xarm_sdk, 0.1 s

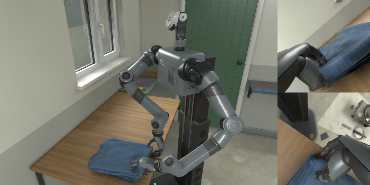R 280 99 72, 44 -46 -77, -53 56 -64, 43, tips 17 17 124, 26 76 124, 6 76 125, -15 76 121. L 421 231 71, 31 -33 -89, -61 65 -45, 42, tips 17 -17 124, 26 -76 125, 6 -76 125, -15 -76 121. Base. Camera 709 962 895, -34 -85 -41, -92 39 -3
right.set_servo_cartesian([279.5, 99.4, 71.7, -140.2, 0.1, -136.2])
right.set_gripper_position(378)
right.move_thumb(17.0, 17.1, 123.7)
right.move_index(26.2, 76.4, 124.4)
right.move_middle(5.6, 76.2, 124.6)
right.move_ring(-15.2, 76.3, 120.6)
left.set_servo_cartesian([420.6, 231.2, 70.8, -153.1, 0.3, -136.7])
left.set_gripper_position(376)
left.move_thumb(17.2, -17.3, 123.8)
left.move_index(26.2, -76.3, 124.9)
left.move_middle(5.6, -76.2, 124.6)
left.move_ring(-15.2, -76.2, 121.2)
base.move(0.0, 0.0, 0.0)

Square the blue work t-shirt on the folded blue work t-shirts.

right.set_servo_cartesian([279.6, 99.3, 71.8, -140.3, 0.0, -136.3])
right.set_gripper_position(379)
right.move_thumb(16.7, 16.6, 123.6)
right.move_index(26.3, 77.1, 124.9)
right.move_middle(5.6, 76.2, 124.4)
right.move_ring(-15.0, 77.2, 120.9)
left.set_servo_cartesian([420.6, 231.6, 70.7, -153.1, 0.3, -136.6])
left.set_gripper_position(379)
left.move_thumb(17.0, -17.0, 124.0)
left.move_index(25.7, -76.3, 124.9)
left.move_middle(5.6, -76.8, 124.5)
left.move_ring(-15.2, -76.7, 121.3)
base.move(0.1, 0.0, 0.0)
